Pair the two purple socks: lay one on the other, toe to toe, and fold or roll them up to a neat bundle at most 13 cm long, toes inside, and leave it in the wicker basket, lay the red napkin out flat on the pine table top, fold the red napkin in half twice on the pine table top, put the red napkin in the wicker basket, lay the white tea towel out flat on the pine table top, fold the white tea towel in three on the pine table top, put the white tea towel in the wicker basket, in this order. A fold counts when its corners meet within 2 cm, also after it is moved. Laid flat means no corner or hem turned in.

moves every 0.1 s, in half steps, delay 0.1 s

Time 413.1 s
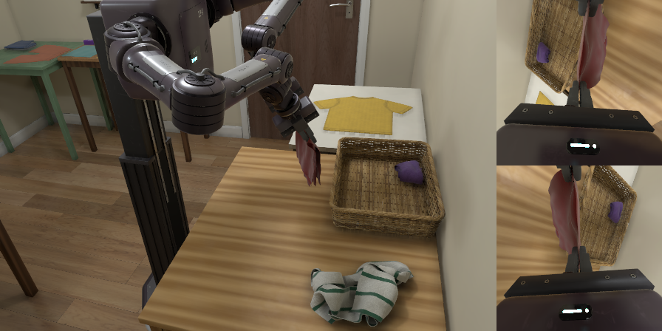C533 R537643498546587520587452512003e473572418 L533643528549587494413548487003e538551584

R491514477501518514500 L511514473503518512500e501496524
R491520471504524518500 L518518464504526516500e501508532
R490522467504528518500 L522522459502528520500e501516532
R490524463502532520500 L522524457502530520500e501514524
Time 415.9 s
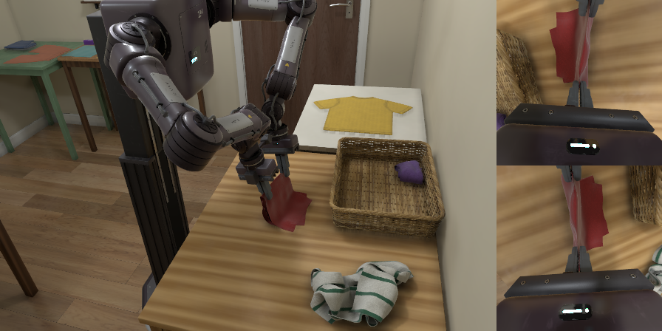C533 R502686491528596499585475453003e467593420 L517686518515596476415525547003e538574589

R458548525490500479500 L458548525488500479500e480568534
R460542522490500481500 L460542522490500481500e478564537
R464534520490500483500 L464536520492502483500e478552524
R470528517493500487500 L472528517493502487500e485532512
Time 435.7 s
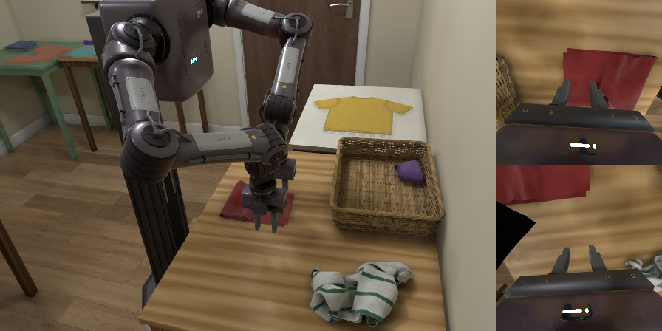C533 R501686459500600503595501470036e449591411 L511689498498600499404499530038e531583559

R531508569512496501504 L536498558487496507500
R531508569512496501500 L532502555489498507500
R527510567512498501500 L525504546491498507500
R527514564510498501500 L519508530494498505500
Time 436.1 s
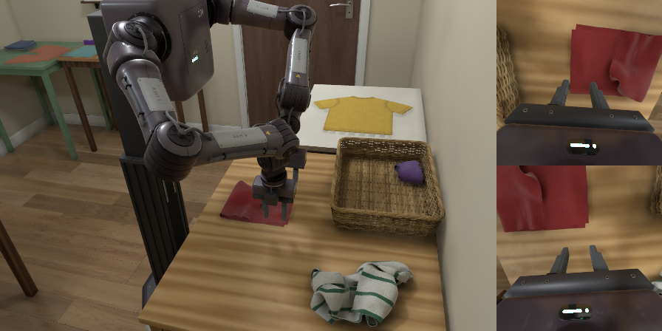C533 R508688474499599511596504473040e457595416 L519690510493599490404496527041e536581577

R529516561 L514510521496498502500
R526514560504500500500 L512512515496498502500e501498514
R524514554504500500500 L509510513e501498508
R516510539 L505506510
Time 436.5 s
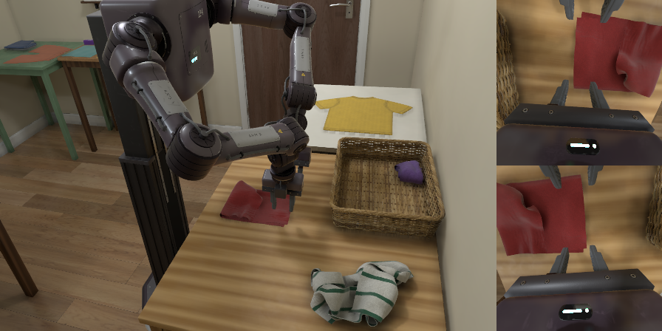C533 R514692487498599516596506474040e466600424 L522692514491599486404494526041e537581584

R509504523 L501504506
R503502510
L498500500498500500500
hold
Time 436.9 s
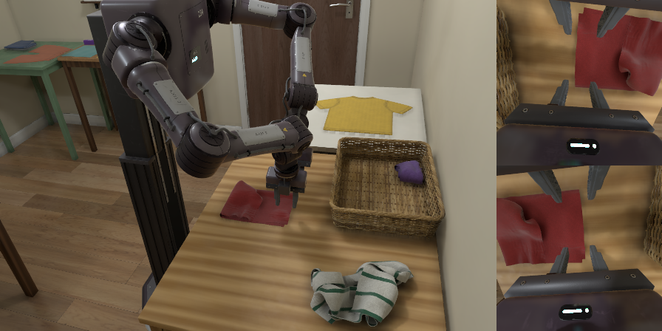C533 R517693492498599517596506474040e470602429 L523693515491599486404494526041e537581585

hold
hold
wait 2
R498498498 L500498500
hold
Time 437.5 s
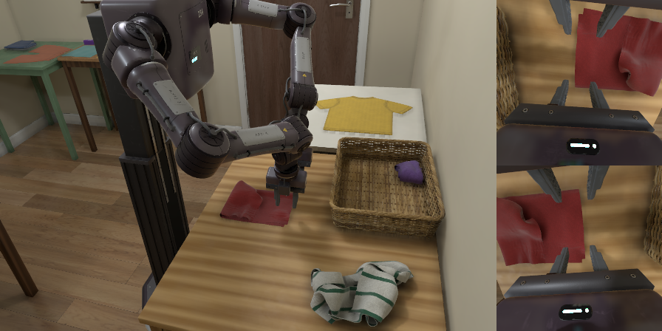C533 R517693492498599517596506474040e470602428 L523693515490598486404494526041e537581586

hold
hold
R494514503500498500503 L496514500500500500503
R492530503500498500505 L496530500500500500505
R492538501500500500500 L496538502
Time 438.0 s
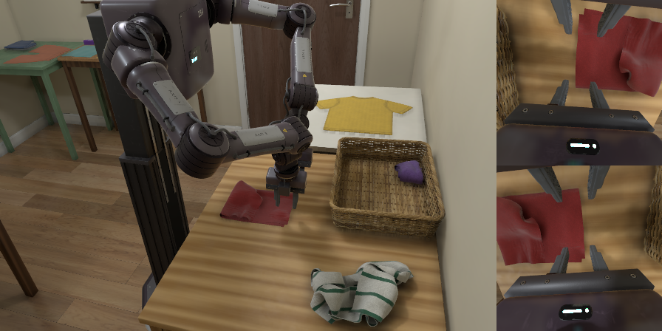C533 R516694491498599517597506475040e469603429 L523694515490598486404494526041e536582585

R494536501 L496536500
R494530501 L496530500500500500500
R496522502 L498522502
R498514502 L498514502
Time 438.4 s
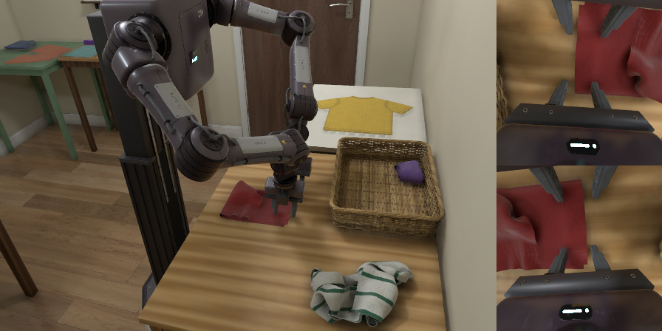C533 R515702491498599517597506475045e468606430 L522702515490598486404494526046e535587583

R498508502500500500491 L496508502500500500491
R494506503 L492506503
R490506503500500500482 L488506503500500502482
R486506503 L484504504
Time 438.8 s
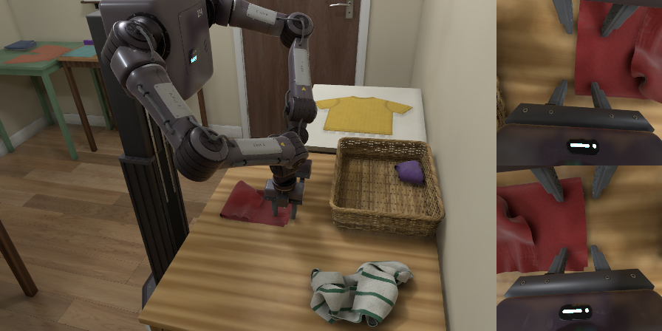C533 R515704492499599516597505475046e468606431 L523704515491599486404495526046e534588583

R483506506502500502477 L481504506500502502476
R477506507 L479504506
R480506502500500502490 L483504506502500502490
R484506502 L487504505
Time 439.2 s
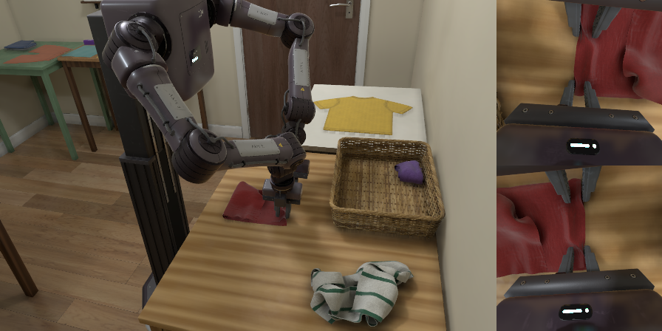C533 R513704493500599517597505474020e467607430 L520704515491598485404495527018e534589583

R486506501500500502494 L490504505500500500495
R484506502500500502494 L489504507
R486506501 L489506507
R488506499
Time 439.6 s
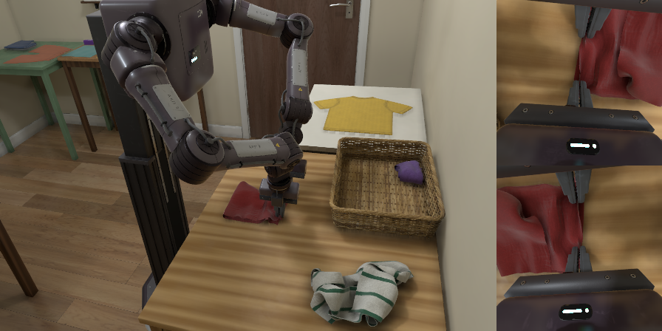C533 R511704493499598517597505475003e466607429 L518704516491598486404495527002e534589584

R490504499 L493504507
R492498499 L495496507e502496498
R494488499e508490497 L496488504e504488498
R496478498 L500478502
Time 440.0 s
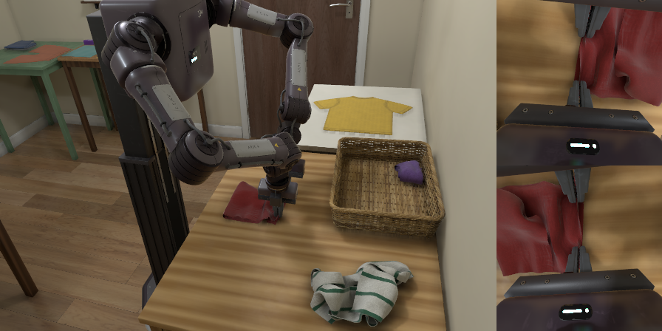C533 R510704493499598517597506475002e466607429 L517704516490599486404494527002e534589584

R498474498 L500474504
R498480500 L498478504
R498486500 L498486502
L498494502
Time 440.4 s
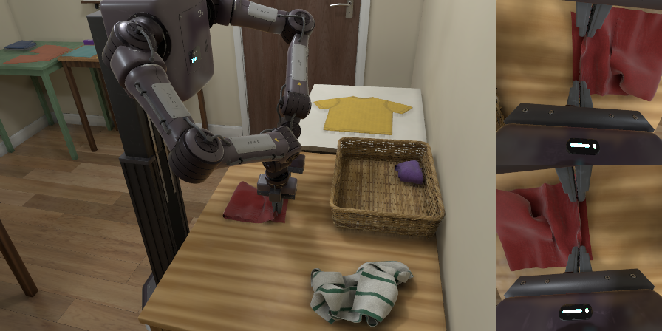C533 R510699493499598517597506475003e466605428 L517699516490598486404495527002e535586585

hold
hold
R500506498 L502506502
R502514498 L504514502
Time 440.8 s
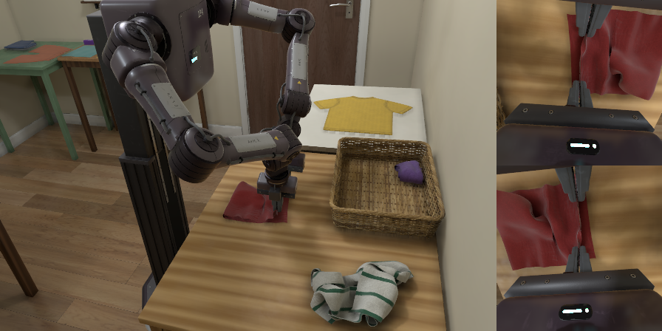C533 R510698493499598517597506475003e466604427 L517698516490599486404494527002e535585585

R504518498 L504518502
R504516498 L504516502
R502512498 L502512502
R500508500498500500528 L502508502500500500528
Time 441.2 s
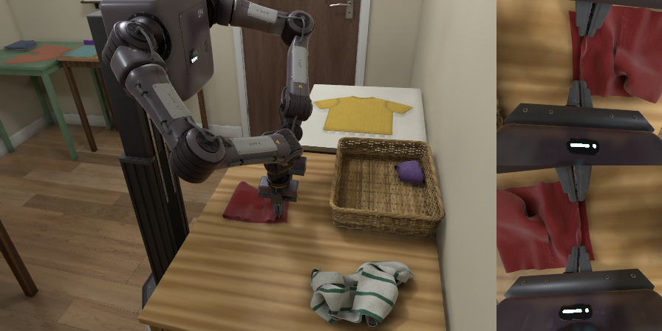C533 R511702493499598517597506475003e467605429 L518702516490598486404494527002e535587584

R498504500
hold
hold
L498500502
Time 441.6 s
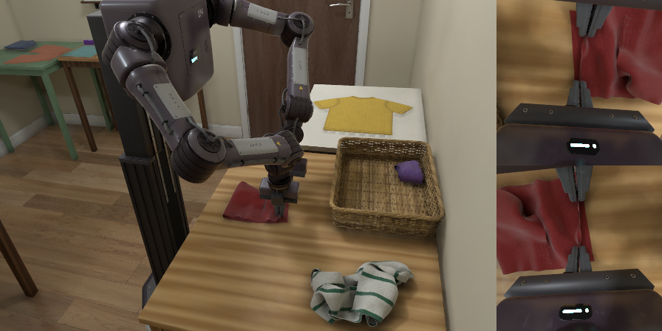C533 R511703493498599517597506475002e467606429 L519703516490598486404494527002e535588584

hold
hold
hold
R500496502 L498496500
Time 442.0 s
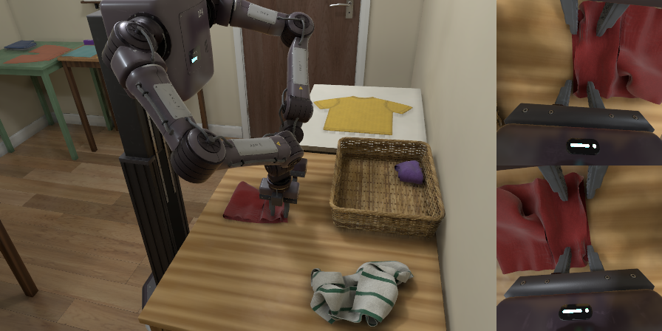C533 R511703492498599517597506475031e467606429 L519703516490599486404494527030e535588584

R502480500 L500480500
R504462498 L504462498
R498454484498500500500 L503456494502500500500
R493454469496500500503 L501456486504500498505e508472481
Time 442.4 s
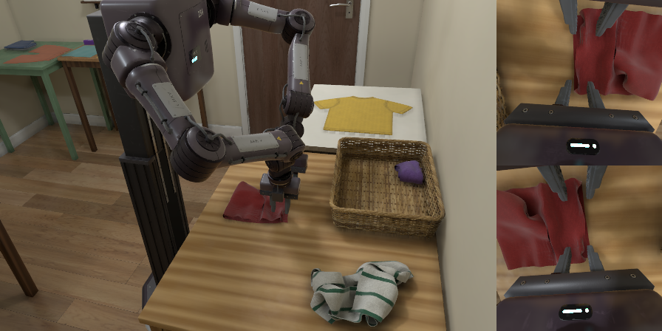C533 R512698492499599516597506475031e467604428 L519698515490599486404494527030e535586585

R484462443494502499500 L493468475508502495500
R476470426490504499505 L488480467509502493508
R471476417488504499500 L485486457509502493500
R471480417488502499506 L485490453509504493500
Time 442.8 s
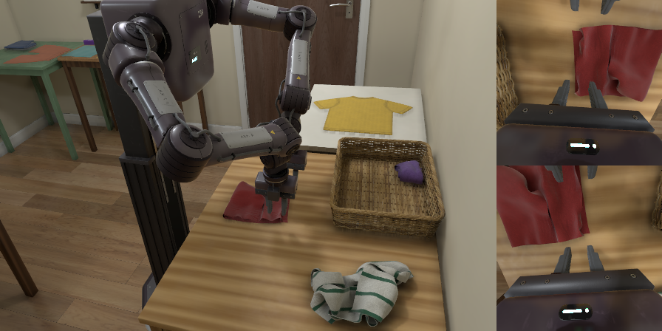C533 R508690478499599510596503472035e462599421 L518691509494599491404496527038e536582578

R471482421488502499500 L483494452509504493500
R474484430488504499500 L483498452509502493500
R481488450 L486498459508502495500
R487492469494502501500 L489498473504502496500
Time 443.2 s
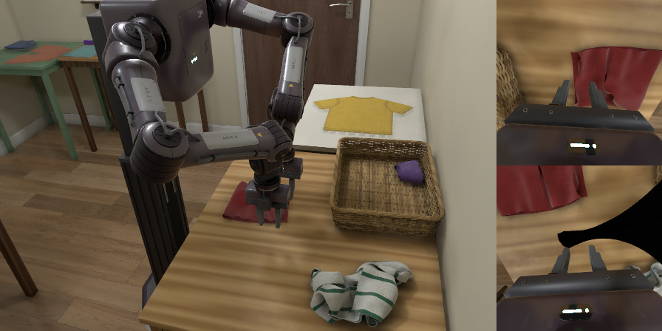C533 R502686461500600502595500470037e452593413 L515691498499600499404499530038e532583562

R493496487e500490496 L495498490
hold
hold
hold
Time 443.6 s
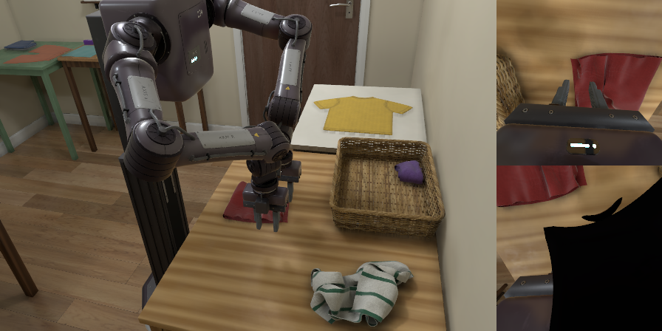C533 R501686458500600500595500469037e450590412 L514690496500600500405500530038e530583557

R498498500 L496518502
L496536502
L496544504
L499544506e489518487
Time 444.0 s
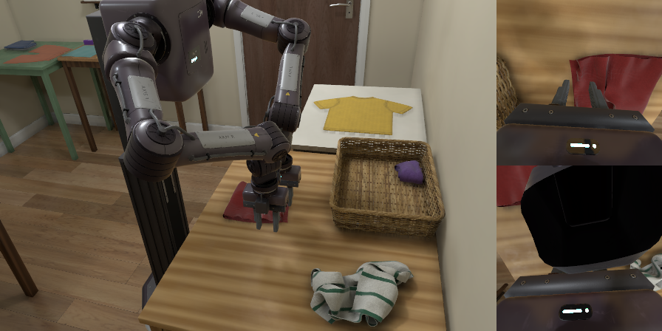C533 R501686458500600500595500469037e450590412 L514696496500600500405500530038e529586557

L499536506e489516489
L498526504
L496516502
L498510502500500500491
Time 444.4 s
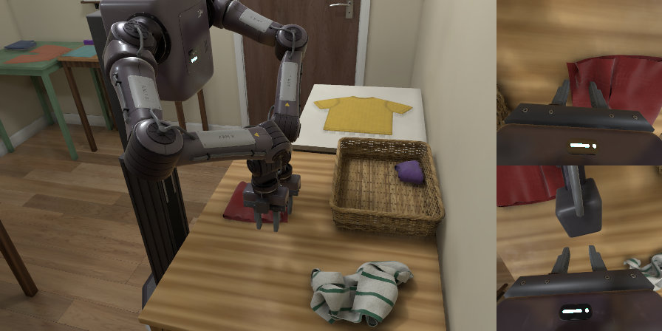C533 R501686458500600500595500469037e450590412 L514703496500600500405500530038e527590555

L494504503
L492500505500500500490
L490500505
L489500507500500500490
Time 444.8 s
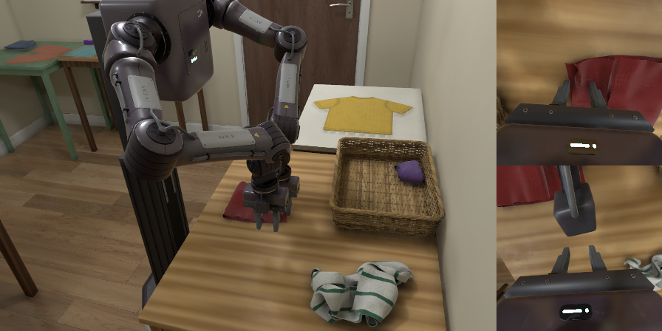C533 R501686458500600500595500469037e450590412 L512704496500600500405500530030e526591555

L489500507500500500490
L488500505500500500490
L490500505500498500491
L490500505500500500492
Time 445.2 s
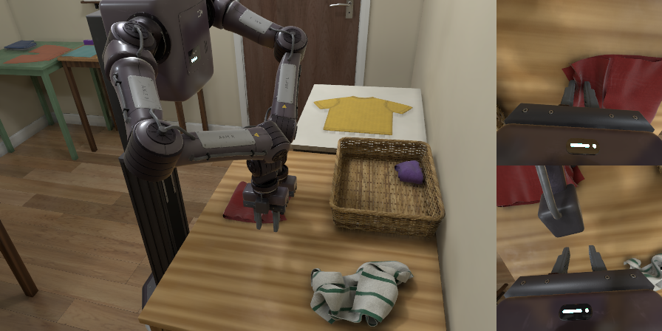C533 R501686458500600500595500469037e450590412 L510704497500600500405500530010e527591555

L494500505500500500495
hold
L498492502
L498484502
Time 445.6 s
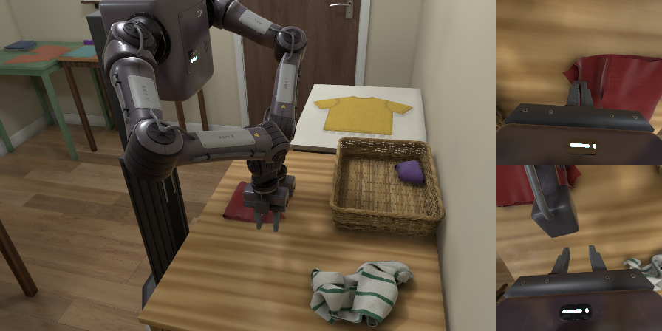C533 R501686458500600500595500469037e450590412 L509704497500600500405500530003e526592556

L498478502
L498476502
L498478502
L500480502
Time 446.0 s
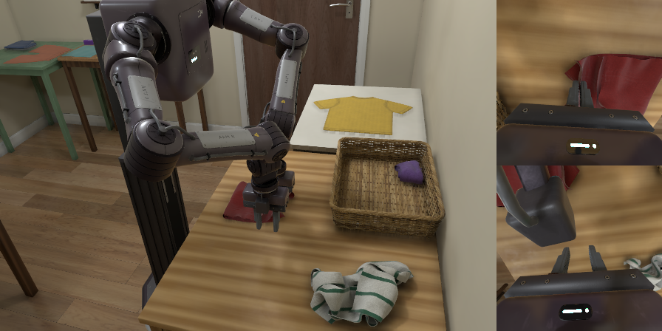C533 R501686458500600500595500469037e450590412 L509700497500600500405500530003e528590557

L500484502
L500490502
L498494502
hold
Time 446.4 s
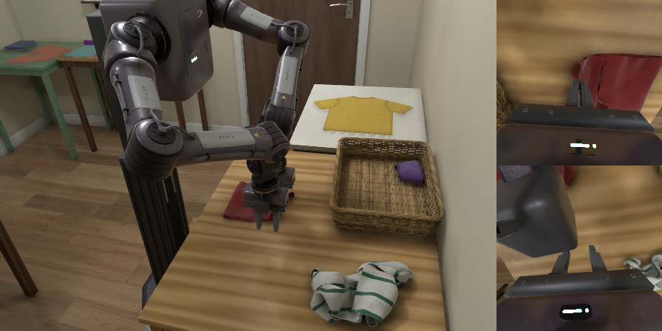C533 R501686458500600500595500469037e450590412 L509697497500600500405500530003e529588557

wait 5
L498500504
hold
hold
hold
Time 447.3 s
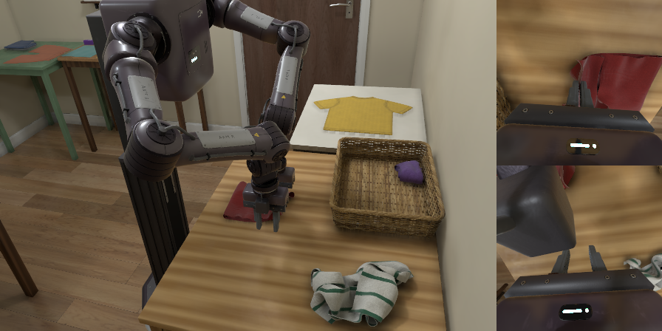C533 R501686458500600500595500469037e450590412 L509697498500600500405500530003e529588557

L502508500
L504516500
L506522499
L506522499
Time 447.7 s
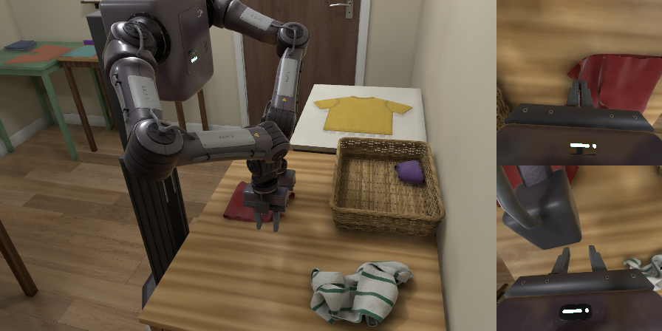C533 R501686458500600500595500469037e450590412 L510699497499600500405499530003e528589557

L506516501
L502510502500500498529
L500504502
hold
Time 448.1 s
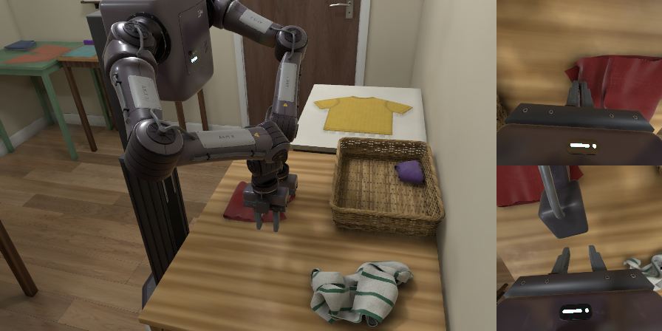C533 R501686458500600500595500469037e450590412 L511703497500600500405500530003e527591556

hold
hold
hold
L500496502
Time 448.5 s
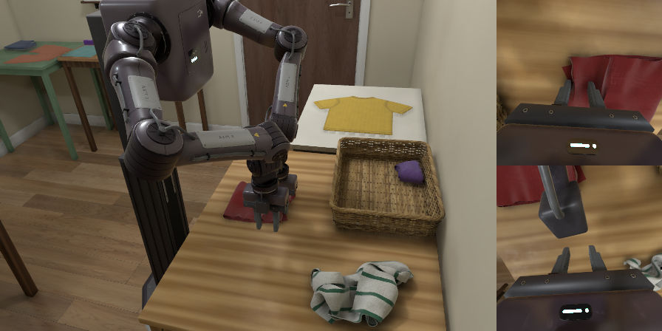C533 R501686458500600500595500469037e450590412 L511703497500600500405500530032e527591556

L502482504e508482501
R500500504500500500495 L505468506498500500496
R503502512 L505464512
R506506519500500498485 L506466517500500500490
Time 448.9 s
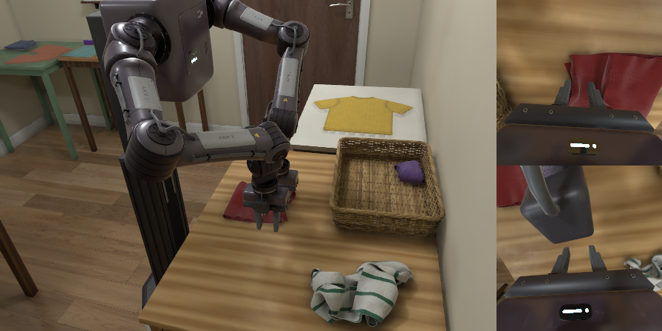C533 R502686459500600500595500469036e451591412 L512699497500600499405500530032e529588557

R509510527 L503474526
R512512533500500500492 L499482532500500500492
R512514535 L499486532
R511512531498500500496 L501488530
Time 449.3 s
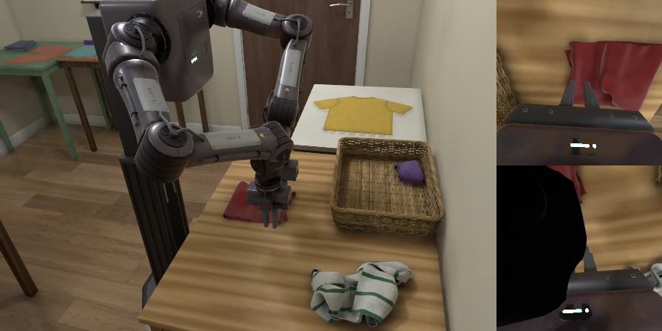C533 R504689464500600500595500469014e454594414 L513693503500600499405501530017e532585562

R509508523 L501490524
R506506515 L500494516
R501502508
L498498502500500500497
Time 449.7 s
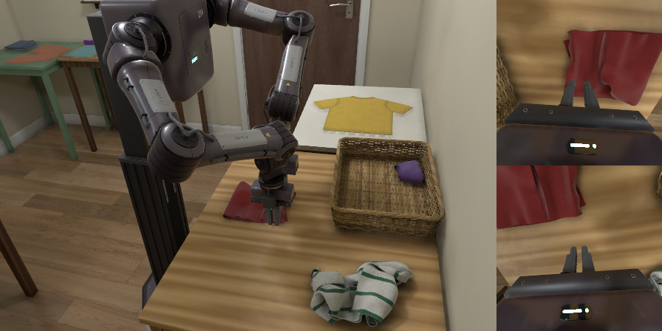C533 R506691469500600500595500469009e459596418 L513692507500600499405500530017e534583567

hold
hold
hold
hold
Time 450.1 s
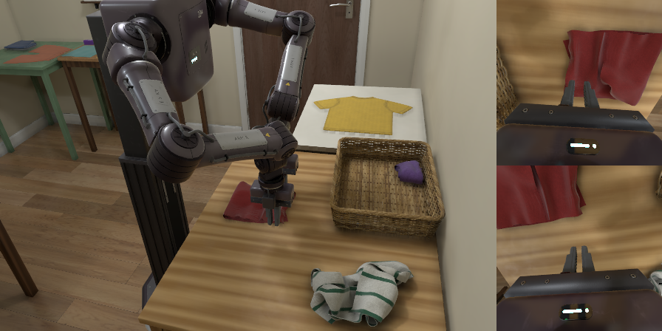C533 R506691469500600500595500469009e459596418 L513692507500600499405500530015e534583567

hold
hold
R508498501500500500506 L498498498500500500506
R516498498500500500513 L499498494500500500514
R524498497 L499496490
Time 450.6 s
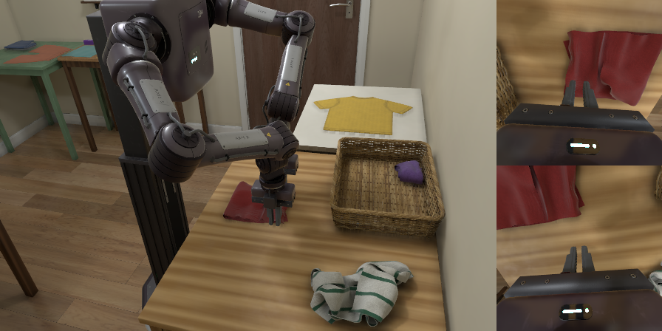C533 R507691468500600500595500469009e459596418 L513692507500600500405500530014e534583567

R528498497500500500517 L499496488500500500523
R528498497 L499496488
R528498495500500500506 L499496490500500500515
R526498497 L499496490
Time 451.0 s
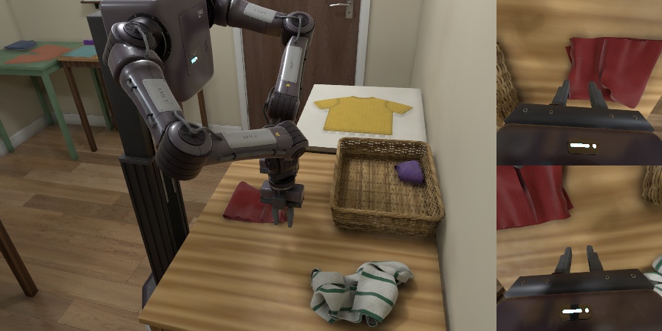C533 R513691467500600500595500469034e462596420 L513691504500600500405500530043e533583564

R522498498 L499496492500500500503
R516498498 L499498494
R510498501 L500498496
hold
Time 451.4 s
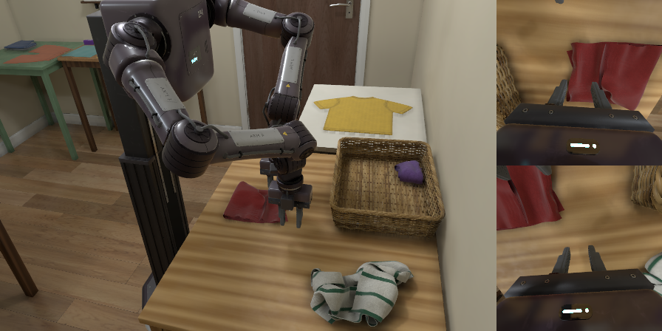C533 R518691466500600500595500469035e465596421 L513691501500600500405500530046e532583562

R498498502500500498503
hold
R498500500500500500500
hold
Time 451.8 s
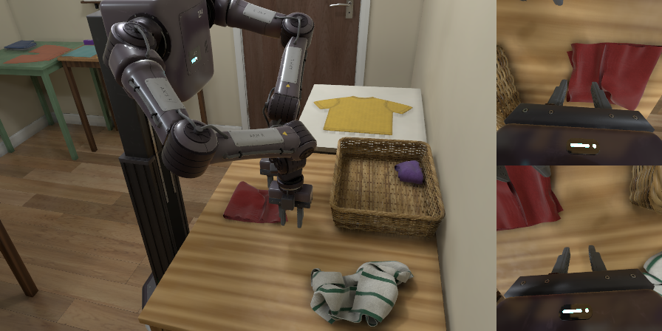C533 R518691466501600500595500469038e465596421 L513691501500600500405500530046e532583562

hold
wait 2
R498498504
hold
R498498504
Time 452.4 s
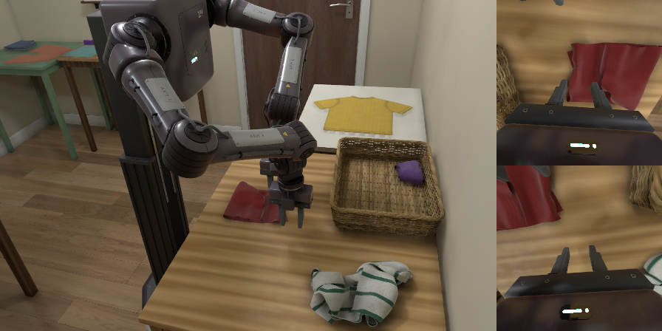C533 R518691466500600500595500469038e465597421 L513691501500600500405500530046e532583562

hold
hold
hold
R485494492 L488504497500500502497
R472490479 L477508492500500504500
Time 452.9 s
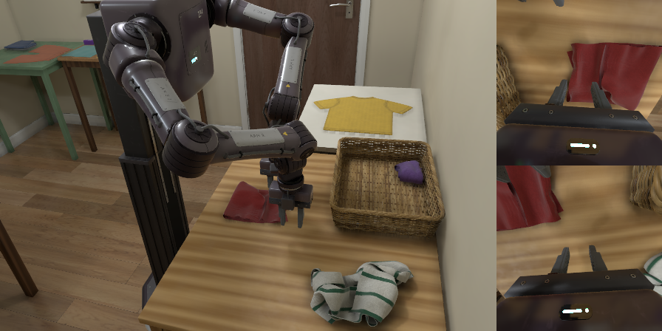C533 R518691466500600500595500470038e465597421 L513691501500600500405500530046e532583562

R463486472 L467512489503500506500
R458486468 L464514488503500508500e485514473
R461488470 L464518486501500506500e485512475
R467490475 L466522485501500506493
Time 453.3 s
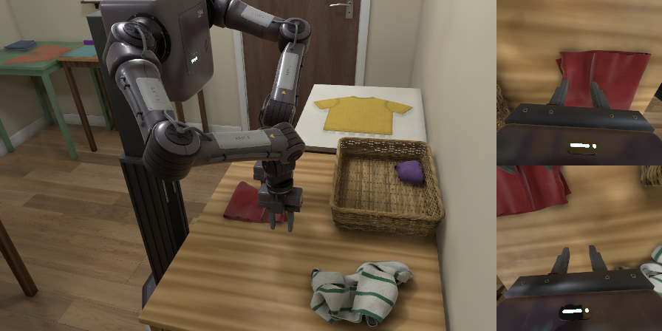C533 R510688459500600500595500469038e457594416 L506694498495600502405495530043e530586558

R478492484 L473528489
R487494491 L481532490500500502500
L489530493
L494526499
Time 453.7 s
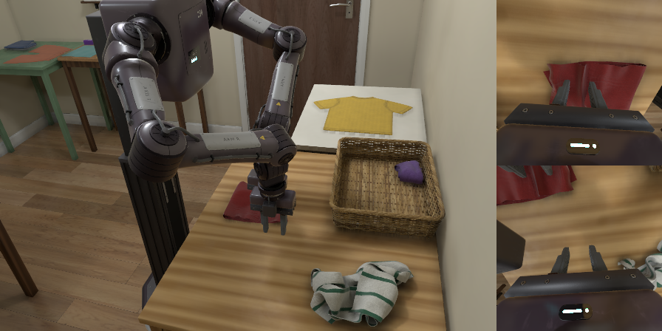C533 R506687456500600500595500469038e452592413 L501701495492600502405492530036e526591553

L498518502
L498510502500500500491
L494504503
L490504505500500500490
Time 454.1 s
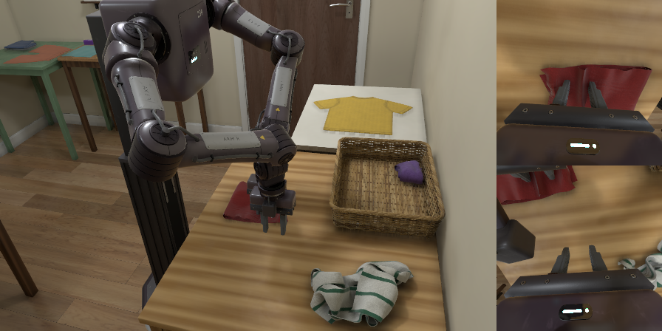C533 R506687456500600500595500469038e452591412 L501704495493600502405492530036e524593552

L488502505500500500490
L488502505500500500490
L489502507500500502490
L487500507500500502492
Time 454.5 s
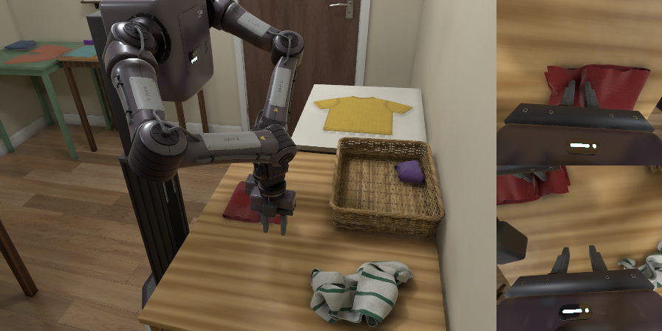C533 R506687456500600500595500469038e452592413 L499704495493600502405493530013e524594552

L487500507500500502494
L488500505
L492500505500500500495
L496498504
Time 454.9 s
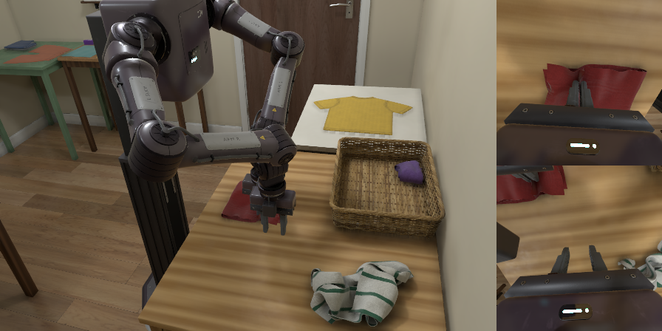C533 R506687456500600500595500469038e452592412 L497704496492600502405492530002e524594553

L498490504500500498500
L501480506498500496500
L501472508497500494500
L503468508497500492500
